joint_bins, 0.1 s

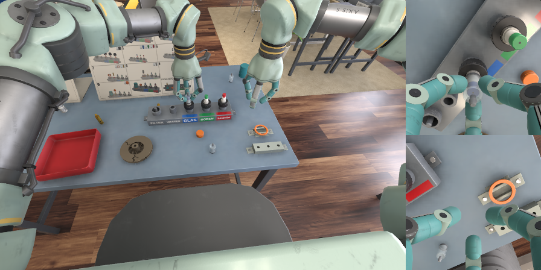R joints 107 42 -99 101 -113 110 -6, 499 -220 134, 0 0 -100, -88 -48 0, 30, tips 0 -23 147, 20 12 146, -20 11 147. L joints 105 3 -109 63 -98 98 -87, 581 -6 102, 0 0 -100, -39 -92 0, 15, tips 0 15 146, 13 -8 146, -14 -8 146. Torso joints 300. Base. Head -6 52. Camera 102 -10 488, 61 -6 -79, -10 -99 0

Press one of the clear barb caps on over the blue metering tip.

126 123 132 137 128 127 143 55 128 128 128 128 128 128 128 128 128 128 128 128 128 128 128 128 33 128 129 128 129 128 128 127 128 128 128 128 128 128 128 128
